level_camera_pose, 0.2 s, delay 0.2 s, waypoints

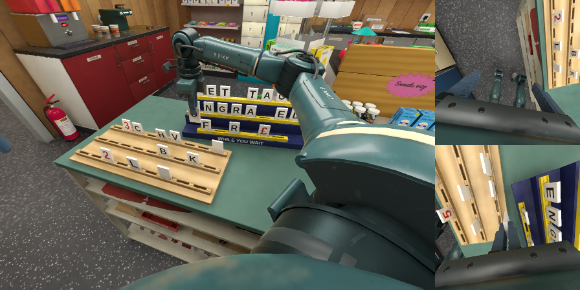R -83 305 530, 0 100 3, 23 -3 97, 6. L -363 165 149, 0 100 0, 73 0 68, 110. Base. Head -43 41. Camera 471, 0 66 75, 100 0 0
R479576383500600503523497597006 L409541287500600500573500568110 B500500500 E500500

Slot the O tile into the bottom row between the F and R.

R500578391500600500518500598000
